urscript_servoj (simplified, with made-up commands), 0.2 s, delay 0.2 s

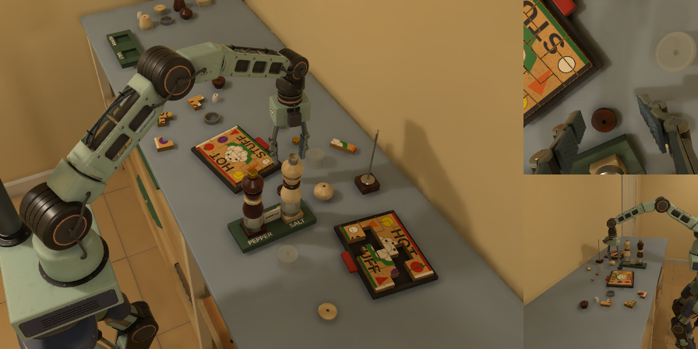R joints -19 52 -9 63 4 67 -68, 640 144 99, -2 -7 -100, 99 -17 -1, 67. Torso joints 388. Base. Camera 97 -806 1135, 30 63 -72, 90 -43 0
servoj([-0.3400, 0.9135, -0.1555, 1.1040, 0.0662, 1.1642, -1.1826])
rq_move(131)
set_torso([0.388])
set_base([0.000, 0.000, 0.0000])

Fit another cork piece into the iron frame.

servoj([-0.4933, 0.8511, -0.1350, 1.2235, 0.0657, 1.1102, -1.0120])
